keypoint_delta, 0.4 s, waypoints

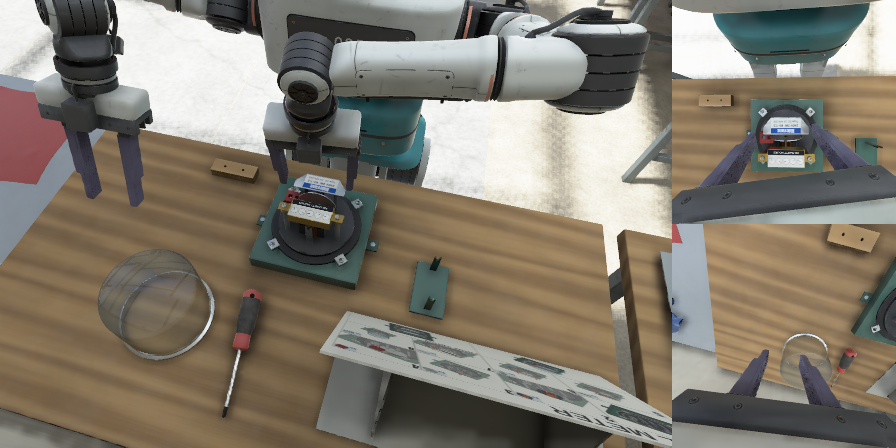R -332 518 392, -13 94 -32, 98 8 -16, 56. L -26 561 457, 1 98 19, 99 1 -11, 102. Base. Camera 1586, 1 84 54, 100 -1 0

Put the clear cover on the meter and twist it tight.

R488519434465489438559529620 L478476458392507533503489409 B500500500
